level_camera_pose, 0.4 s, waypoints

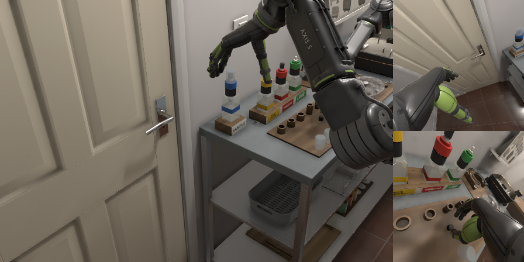R 432 766 1318, 0 100 0, 13 0 99, 30, tips 15 25 124, 24 70 125, 6 69 125, -10 40 66, -21 39 60. L 85 388 825, 0 100 0, 86 0 -51, 96, tips 15 12 123, 21 -106 124, 4 -106 125, -13 -107 122, -28 -104 102. Base. Camera 831, -2 54 84, 100 4 0
R608691580500600500513500599030t500500500i500500500m500500500r500500500l500500500 L521597456500600500586500449096t500500500i500500500m500500500r500500500l500500500 B500500500

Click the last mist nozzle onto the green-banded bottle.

R609695578501600499513501599030t500499500
